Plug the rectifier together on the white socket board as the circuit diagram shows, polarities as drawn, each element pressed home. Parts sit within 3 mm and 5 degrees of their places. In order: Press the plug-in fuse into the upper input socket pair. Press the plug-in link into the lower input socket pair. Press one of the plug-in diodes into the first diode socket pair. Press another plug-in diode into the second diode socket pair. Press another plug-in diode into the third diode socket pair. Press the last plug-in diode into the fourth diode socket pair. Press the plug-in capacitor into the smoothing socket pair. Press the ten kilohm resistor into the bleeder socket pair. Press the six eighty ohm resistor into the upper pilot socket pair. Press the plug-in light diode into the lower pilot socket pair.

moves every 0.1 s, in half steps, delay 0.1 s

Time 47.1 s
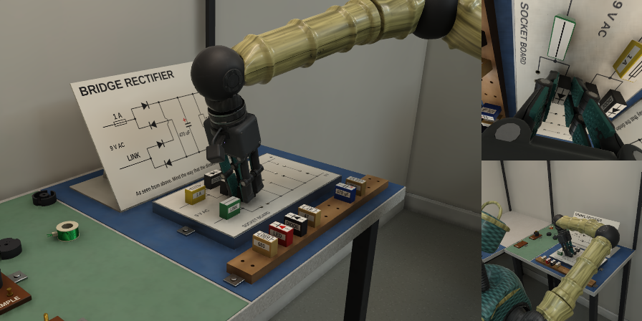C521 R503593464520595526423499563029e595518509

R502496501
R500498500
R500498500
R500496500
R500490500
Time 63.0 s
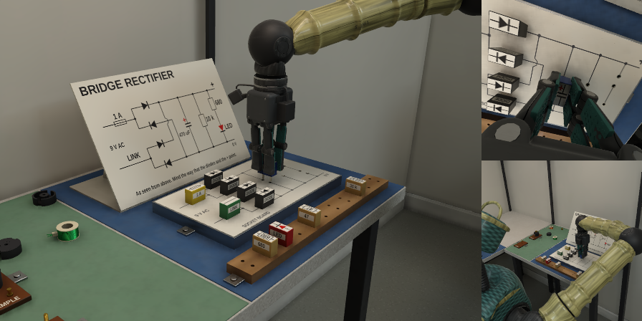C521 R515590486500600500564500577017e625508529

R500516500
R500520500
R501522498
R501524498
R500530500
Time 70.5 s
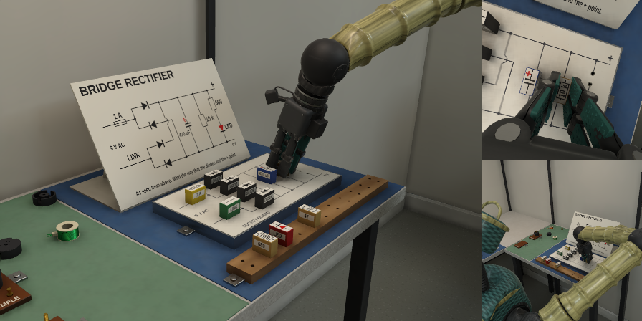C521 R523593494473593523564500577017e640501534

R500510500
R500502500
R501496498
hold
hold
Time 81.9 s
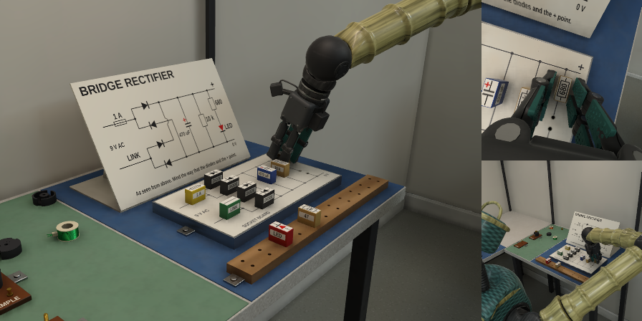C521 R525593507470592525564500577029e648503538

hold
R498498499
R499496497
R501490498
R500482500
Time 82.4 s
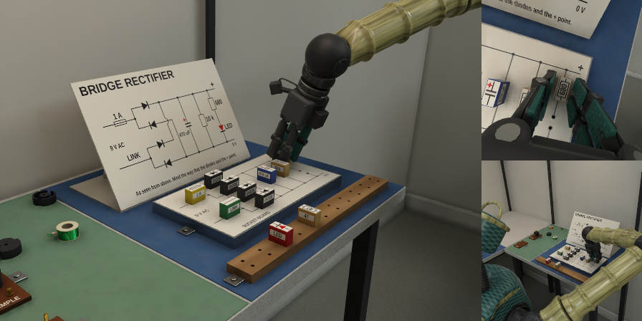C521 R525592507470592524564500577029e648503538

R500470500
R500460496
R498460484
R496468466497500497500
R494482438495500492500
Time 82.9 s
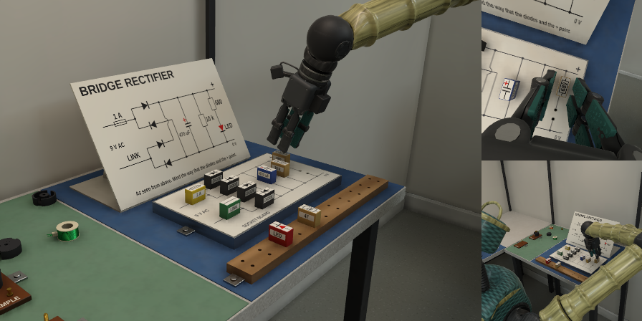C521 R525583505470592524564501577029e649499536

R491490413494500489500
R489494395492500488500
R489496389490500488500
R490496387488500487500
R487498388488500487500e435498462
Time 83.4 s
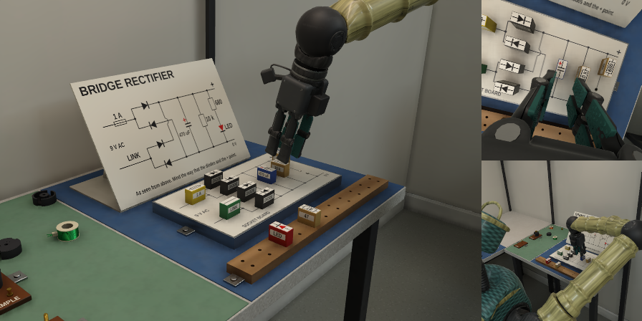C521 R522581479480597517564500577029e637494527

R488498386490500488500e434502460
R490500387490500488500
R489502389488500487500
R488504391488500487500
R489514395489500489500
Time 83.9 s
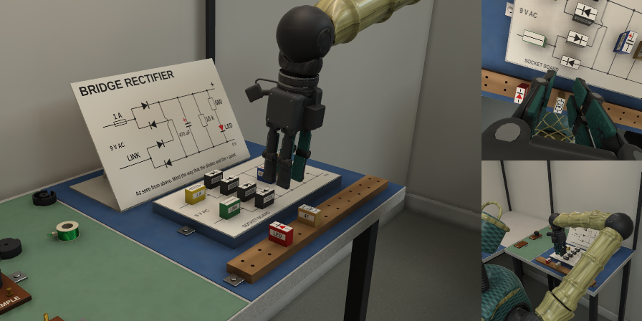C521 R519581448493600507564499577029e619493515

R490524408491500490500
R495536436494500493500
R495544462495500496500
R500546483
R501542496
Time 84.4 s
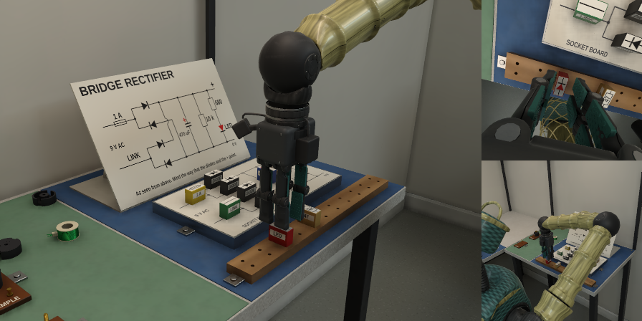C521 R517590429500600501564499577029e605497505

R500530500
R499520502
hold
R500502500
hold
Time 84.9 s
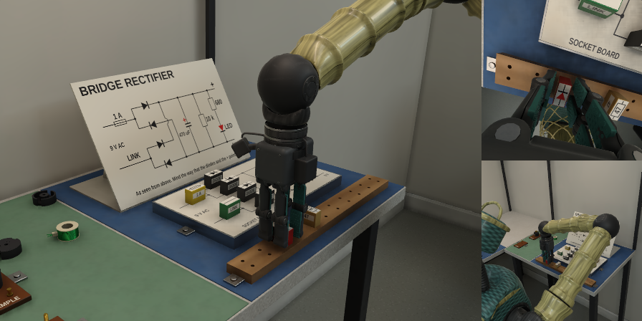C521 R517596429500600500564500577029e602501505

hold
R500500500500500500471
hold
hold
hold
R500496500
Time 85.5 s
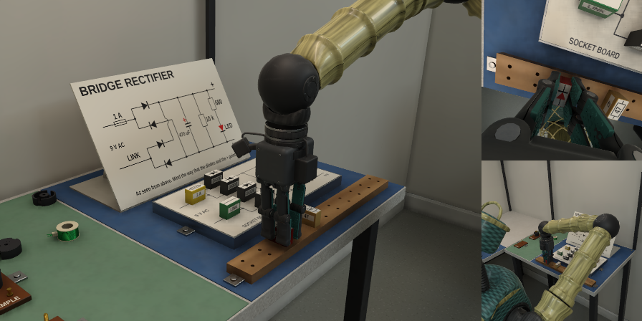C521 R517596429500600500564500577017e602501505

R500482500
R500464500500498500500
R501444503500494500500
R503434510500488500500
R506440524500472500500
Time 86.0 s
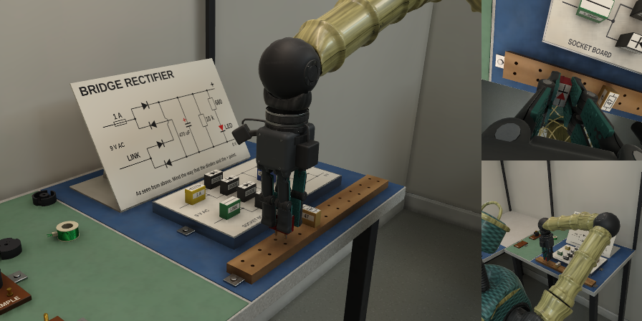C521 R518590429500600500563500578017e605498506

R510456536500454500500
R511476545500442500500
R513490550500434500500
R514496553498432499500e523542552
R513496554501432498500
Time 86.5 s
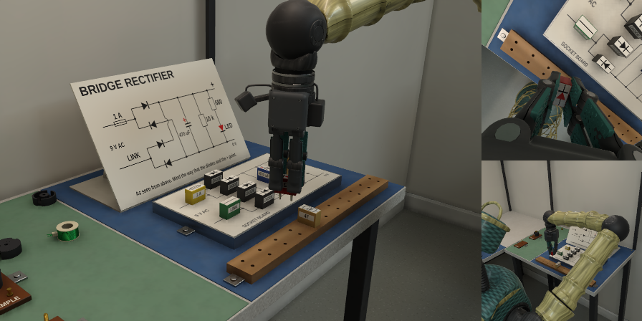C521 R520578439499600500522500598017e612500515

R512498554501430498500
R512498552500430500500
R514496553500430500500
R514498553500432500500
R512500552500432500500
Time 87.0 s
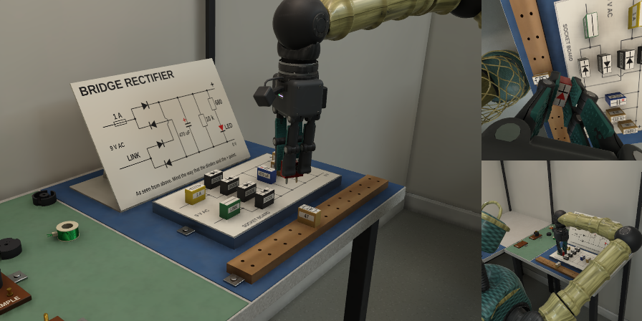C521 R523577453500600500463500593017e620510527

R512500552500430500500
R514500553500430500500e526534532
R514500553501430498500e527534530
R514502553500430500500e528530528
R512502552500432500500e530528527
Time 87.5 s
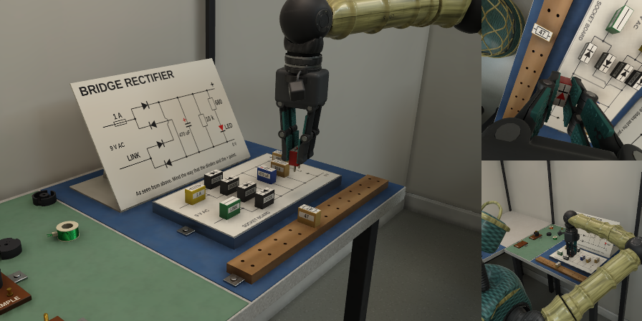C521 R528577469500600500410500544017e628519536

R512502552502432501500
R514504553502430501500
R514502553500430500500
R514504553500432500500
R512508552500430500500
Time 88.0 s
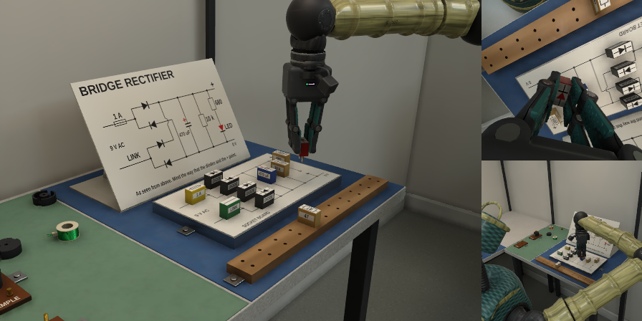C521 R531578483500600501401500485017e637526543

R513512550502432501500
R513522546502440501500e525530518
R510532536500452500500e520534516
R504536523500468500500e513526511
R502534511500484500500e505524508
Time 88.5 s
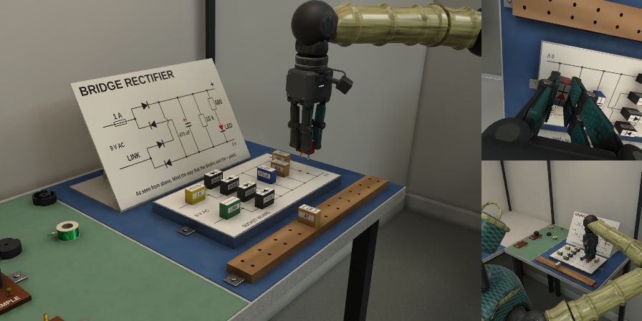C521 R535583498499600500430500428017e644534548

R501526503502494501500e502516505
R500518500e501510503
R501510498500500500500e500502500
R501502498
hold
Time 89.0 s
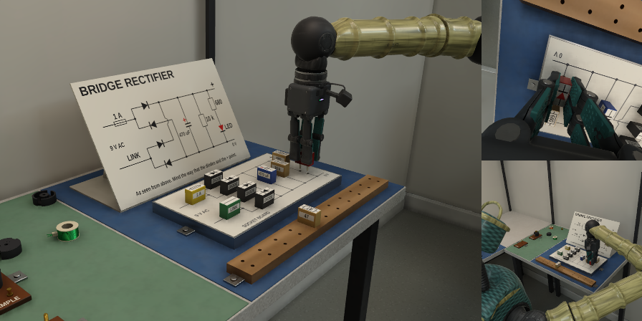C521 R535590499499600501436500423017e645537550

hold
R500502500
R500506500
R500512500
R500514500
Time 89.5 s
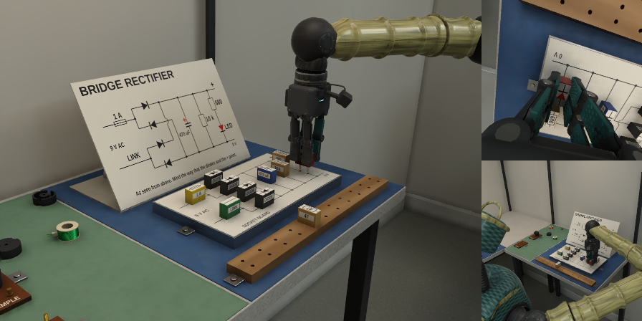C521 R535590499499600501436500423017e645537550

R500518500
R500520500
R500522500
R500522500
R500530500
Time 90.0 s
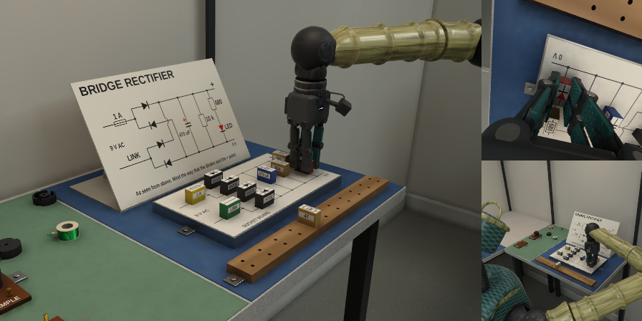C521 R535594499499600501436500423017e645539550

R500536500
hold
R500534500
R500522500
R500510500
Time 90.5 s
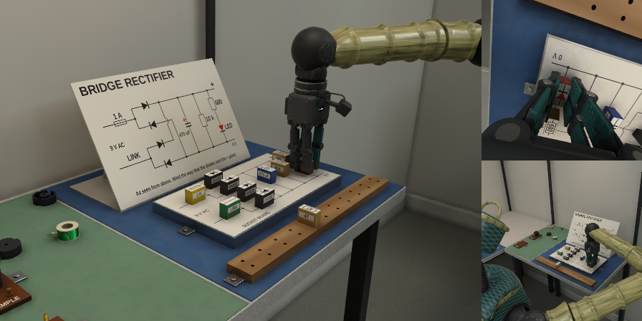C521 R535594499498600501436500423017e645539550

R500502500
R500496500
hold
hold
R500500500
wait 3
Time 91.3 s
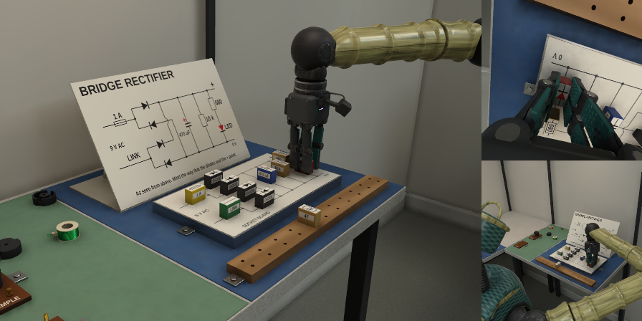C521 R535594499499600501436500423017e645539550

R500498500500500500512
R500496500
R500494500
hold
hold
R498498499
